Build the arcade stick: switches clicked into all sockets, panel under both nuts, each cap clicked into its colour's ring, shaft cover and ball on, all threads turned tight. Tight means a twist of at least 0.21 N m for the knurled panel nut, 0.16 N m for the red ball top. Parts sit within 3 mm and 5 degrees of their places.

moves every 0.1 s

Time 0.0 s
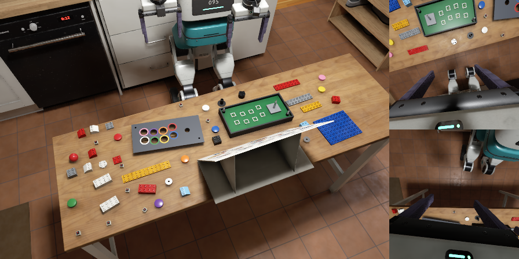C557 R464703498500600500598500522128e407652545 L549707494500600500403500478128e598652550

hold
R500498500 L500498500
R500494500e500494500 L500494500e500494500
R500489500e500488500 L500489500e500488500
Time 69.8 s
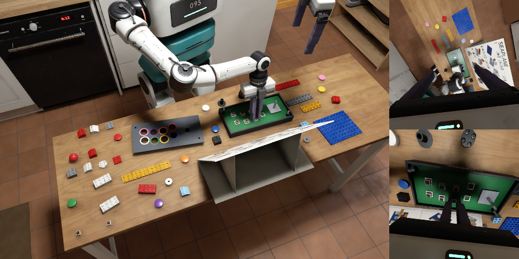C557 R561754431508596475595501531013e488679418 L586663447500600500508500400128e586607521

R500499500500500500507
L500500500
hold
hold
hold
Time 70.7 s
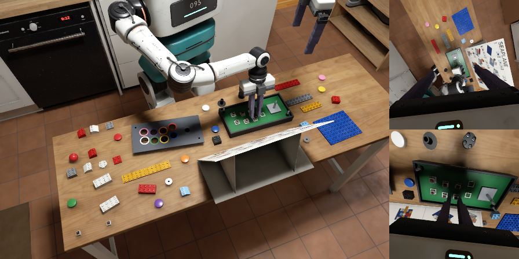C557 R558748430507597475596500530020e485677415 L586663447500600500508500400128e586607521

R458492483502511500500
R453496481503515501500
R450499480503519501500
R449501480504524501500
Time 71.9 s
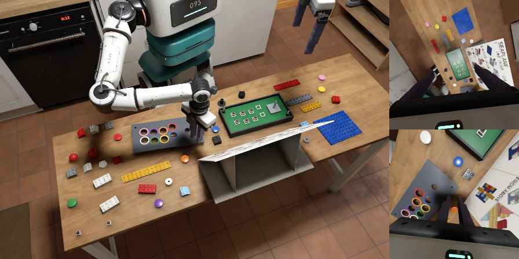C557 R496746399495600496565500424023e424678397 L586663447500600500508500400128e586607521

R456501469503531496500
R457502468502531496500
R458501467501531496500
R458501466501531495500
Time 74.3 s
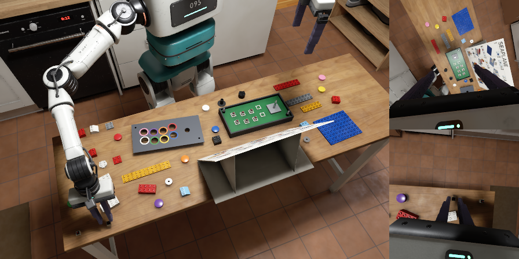C557 R421753323507597475404500473023e391674409 L586663447500600500508500400128e586607521

R501513498
R501516499
R501515500
R500510500
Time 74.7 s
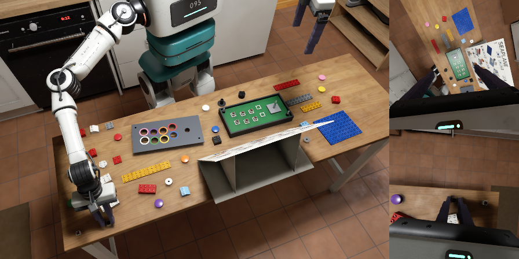C557 R421759322507597475404500473023e393676408 L586663447500600500508500400128e586607521

R500506500
hold
hold
R500500500500499500477
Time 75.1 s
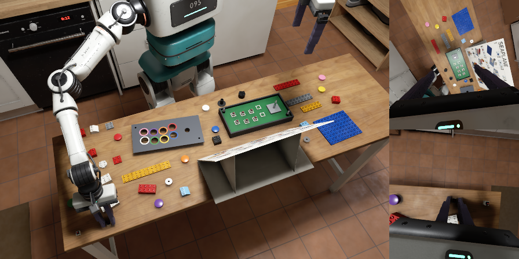C557 R421761322507597475404500473023e393677408 L586663447500600500508500400128e586607521

hold
hold
hold
hold
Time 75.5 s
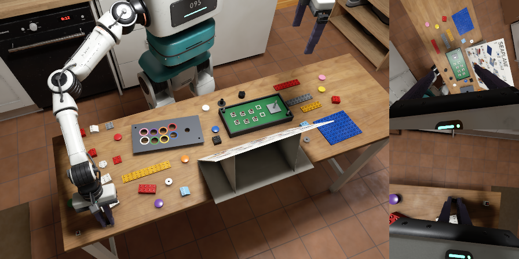C557 R421761322507597475404500472013e393677408 L586663447500600500508500400128e586607521

hold
hold
hold
R500486500
R502473502
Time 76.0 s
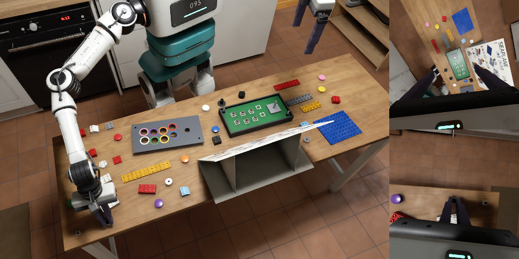C557 R421757322507597475404500472013e392676408 L586663447500600500508500400128e586607521

R509472511
R518479523500498500500
R526487534500495500500
R532492542501493500500
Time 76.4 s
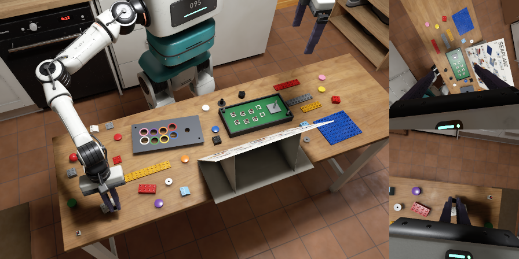C557 R431749334508596474405499468013e385671412 L586663447500600500508500400128e586607521

R535496546501490500500
R536498547501488500500
R538499546501486499500
R538500545501484499500
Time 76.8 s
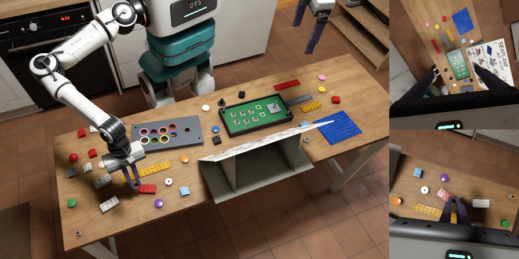C557 R447747354513596476413499450013e381668416 L586663447500600500508500400128e586607521

R540500544501484500500e503500497
R541499542501484500500e508502493
R543498540501483500500e510505491
R543499540501483500500
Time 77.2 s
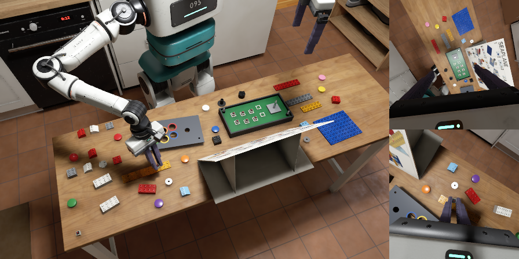C557 R465747373518597481429499430013e383669414 L586663447500600500508500400128e586607521

R543499539501484500500
R544499538501484500500
R545499537500484499500
R546499536500484499500
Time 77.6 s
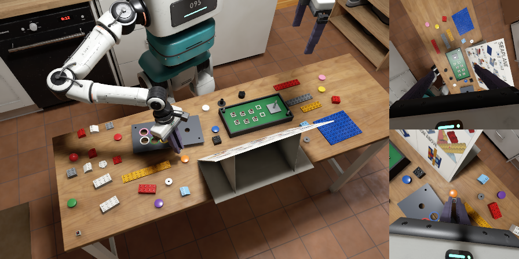C557 R485746390522597486448499415013e393675407 L586663447500600500508500400128e586607521

R547499535501484500500
R547498534501483500500e544512483
R548498533500484500500
R548498532500484499500
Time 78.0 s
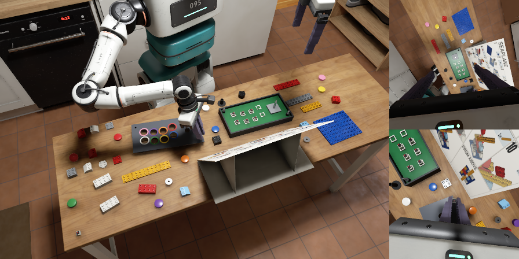C557 R506746405524597492471500404013e412681400 L586663447500600500508500400128e586607521

R549499531500484499500
R550499530500484499500
R550498528500484500500
R551498527500484500500
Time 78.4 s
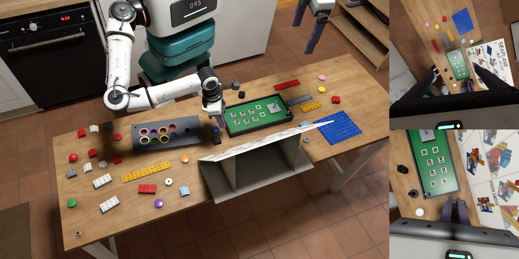C557 R528745418525597499496500400013e436686398 L586663447500600500508500400128e586607521

R552498526500484499500
R553499524500484499500
R554499523500485499500
R553500522500487499500
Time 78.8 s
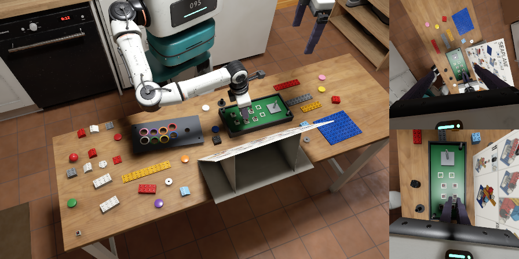C557 R552745429524597505520500402013e461686403 L586663447500600500508500400128e586607521

R550502520500490499500
R544506518500492499500
R532509513500495499500
R520510507499497498500
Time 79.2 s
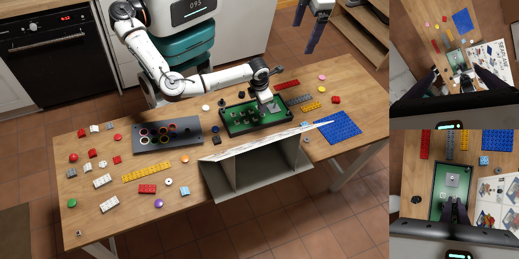C557 R569748436524597508530500405013e479685413 L586663447500600500508500400128e586607521

R509507502
hold
hold
hold
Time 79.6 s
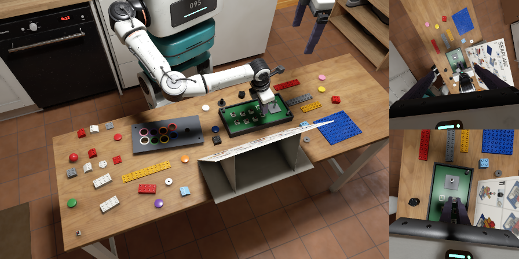C557 R570749437525597507531499405013e480685414 L586663447500600500508500400128e586607521

R499505500
R499509500
R500510500
R500508500
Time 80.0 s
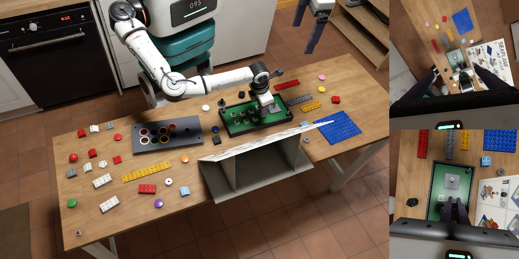C557 R570752437525597507531499405013e480687414 L586663447500600500508500400128e586607521

R500506501
R500505500
hold
R500501500
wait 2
R500504500
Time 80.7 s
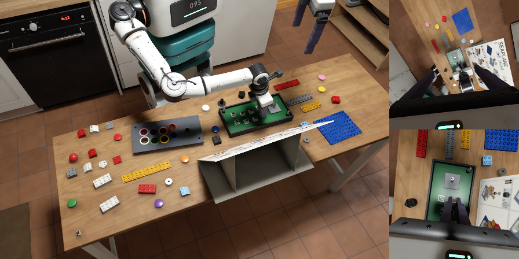C557 R570754437525597507531499405013e480688415 L586663447500600500508500400128e586607521

R500507500
R500509500
R500511500
hold
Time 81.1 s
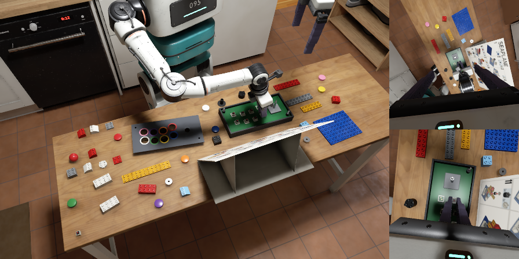C557 R570754437526596507531499405013e480688415 L586663447500600500508500400128e586607521

hold
R499507500
R499504500
R499501500
R500499500
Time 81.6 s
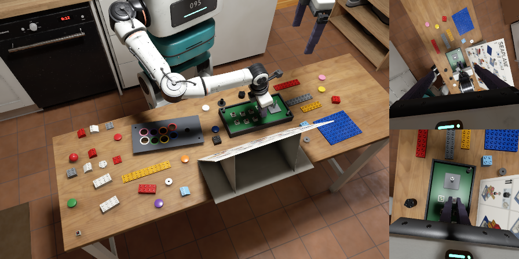C557 R570754437525596507531499405013e480688415 L586663447500600500509500400128e586607521

hold
R500499500500500501500
hold
hold
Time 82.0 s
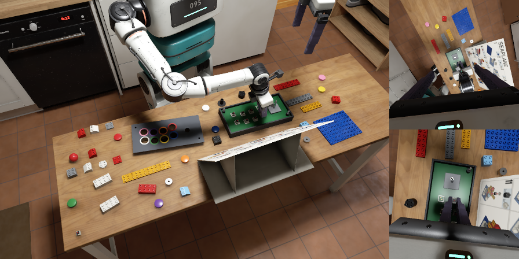C557 R570754437525597508531500405013e480687415 L586663447500600500508500400128e586607521

R499499500500500500510
R499499500500500500507
hold
hold
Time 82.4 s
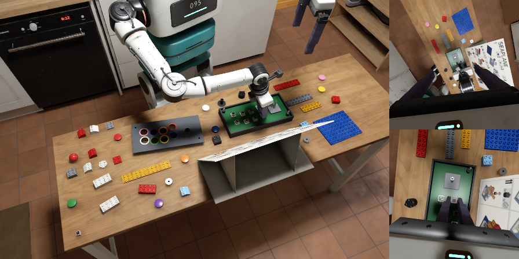C557 R570754437525597508531499405021e480687415 L586663447500600500508500400128e586607521

R499493499
R499481498
R490474493500502500503
R476475484500503500500
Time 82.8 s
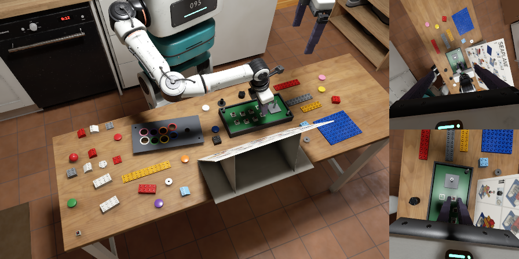C557 R568747435525597507530499404020e478684412 L586663447500600500508500400128e586607521

R464482475501504500500
R456489469501507500500
R452496466500509500500
R450500466500511499500
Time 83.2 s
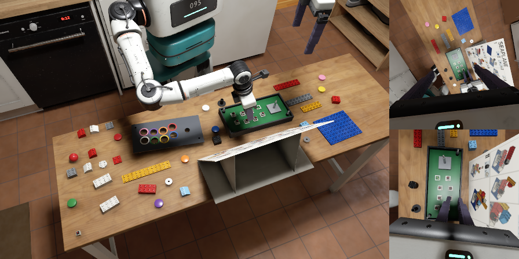C557 R550741422527596504520499402023e459683401 L586663447500600500508500400128e586607521

R450502466501512499500
R450503465501513499500
R451503465501515499500
R451503466500515499500
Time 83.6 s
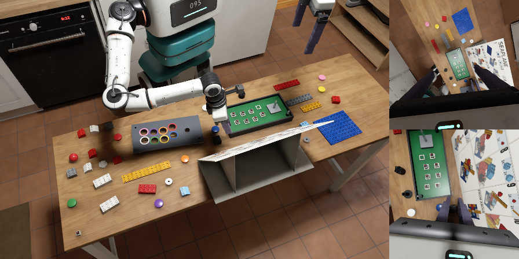C557 R528742407530595499499500400023e433683397 L586663447500600500508500400128e586607521

R451503466500514500500
R451502465500514499500
R451503466500515499500
R451502466500515499500
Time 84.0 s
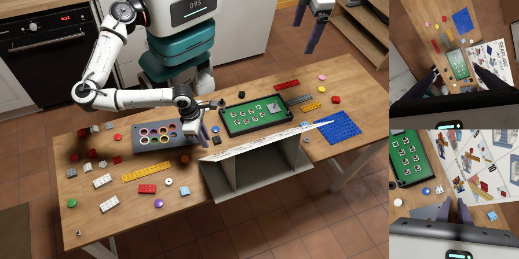C557 R506743392531595492477500403023e410680401 L586663447500600500508500400128e586607521

R451502466499515499500
R451502466499514499500
R451502465499514499500
R451502465499515499500
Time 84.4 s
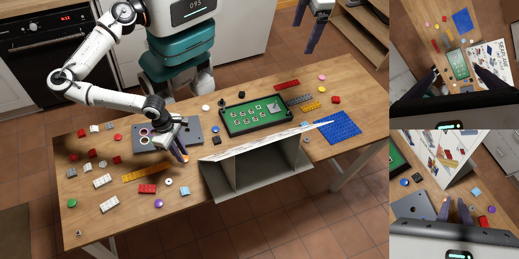C557 R484743376530594484456499410023e392675408 L586663447500600500508500400128e586607521

R451503466500515499500
R451502465499515499500
R451502465499515499500
R451502466499514499500
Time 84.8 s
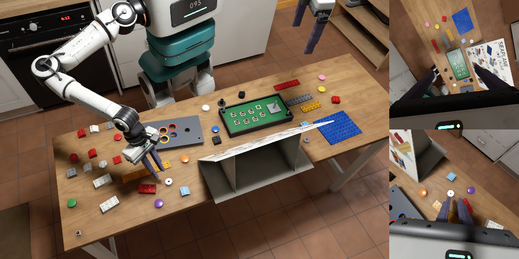C557 R462744361528593477436500423023e381668416 L586663447500600500508500400128e586607521

R451502466498514499500
R451502466498515499500
R451502465498515499500
R451502465499515500500
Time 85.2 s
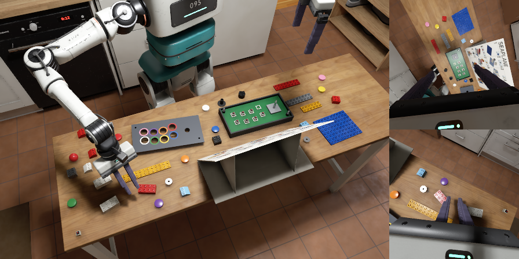C557 R440745345524592469421500439023e376664421 L586663447500600500508500400128e586607521

R451502466499514500500
R451502466498514500500
R450502466498514500500
R451503466498512500500
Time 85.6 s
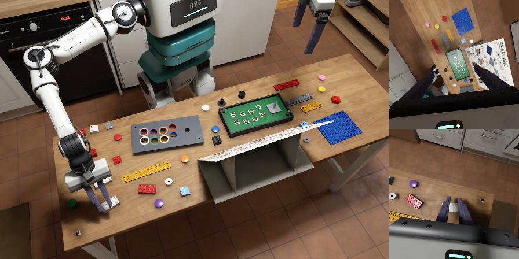C557 R418746330517592464409500458023e376665420 L586663447500600500508500400128e586607521

R453505467498510500500
R457508469498508500500e512509487
R465510475499506500500
R477511483
